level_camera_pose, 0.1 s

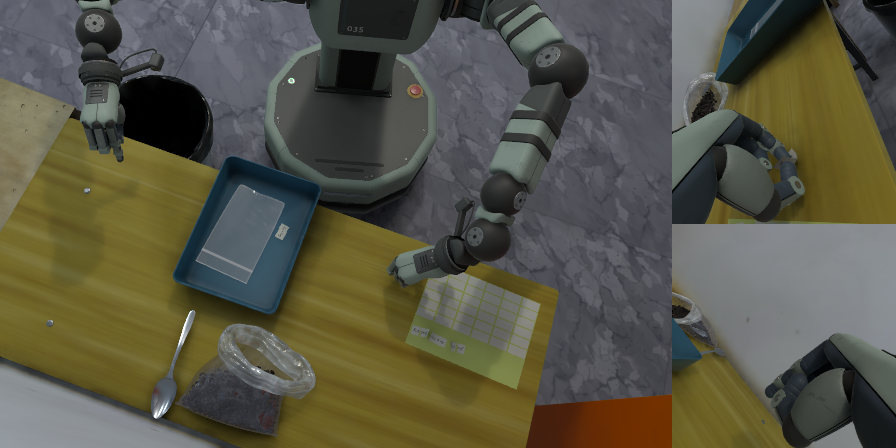R -299 869 419, 10 77 -62, 2 -63 -78, 0, tips 18 37 68, 14 40 104, 5 37 62, -8 34 56. L 200 1006 263, 2 100 -4, 99 -1 17, 0, tips 15 -34 89, 16 -46 91, 5 -37 56, -8 -35 50. Camera 1715, 6 94 33, 100 -7 0
R425717355510577438502437422000t500500500i500500500m500500500r500500500 L550752316502600496599499517000t500500500i500500500m500500500r500500500

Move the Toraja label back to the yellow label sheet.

L550749315499600495597502526000t500499500i500502500r500500501
